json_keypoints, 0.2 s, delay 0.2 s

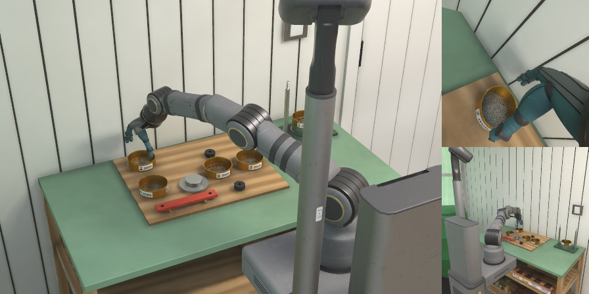R 667 263 72, 0 0 -100, 96 28 0, 81, tips 13 -15 101, 18 94 102, 3 95 103. Base. Camera -917 750 1096, 77 -36 -53, -43 -90 -1
{"arm": {"points": [667.2, 263.3, 191.5, 618.7, 249.1, 71.6, 715.4, 276.8, 71.4], "thumb": [12.9, -15.0, 100.6], "index": [17.6, 94.1, 101.6], "middle": [3.5, 94.6, 102.8]}, "base": [0.0, 0.0, 0.000]}

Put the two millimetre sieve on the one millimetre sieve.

{"arm": {"points": [667.4, 260.9, 187.0, 619.1, 246.6, 67.0, 715.5, 275.2, 67.0], "thumb": [12.7, -15.0, 100.6], "index": [17.6, 94.5, 101.2], "middle": [3.6, 94.7, 102.3]}, "base": [0.1, -0.1, 0.000]}
